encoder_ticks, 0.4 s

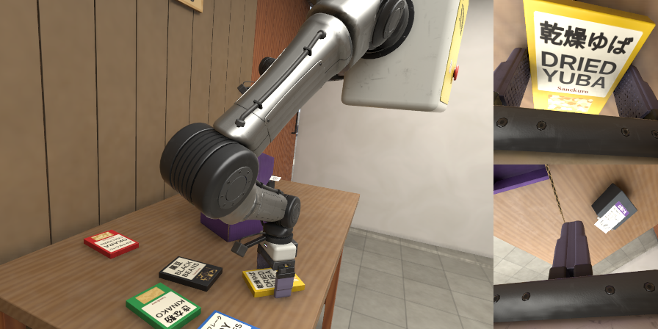R joints 88 42 -97 119 72 -85 7, 473 -166 357, 20 -7 -98, 93 -30 21, 0. L joints 20 49 -92 118 19 -70 139, 170 203 13, 0 0 -100, 81 -58 0, 94. Torso joints 504. Base. Camera -136 803 424, 55 -81 -21, -82 -57 8
3047,2529,944,3407,2868,1084,2125,0,2274,2603,1001,3387,2269,1256,3627,94,504,0,0,2048

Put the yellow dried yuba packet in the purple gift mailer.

3047,2529,944,3407,2868,1084,2125,0,2274,2603,1001,3387,2270,1255,3627,88,504,0,0,2048
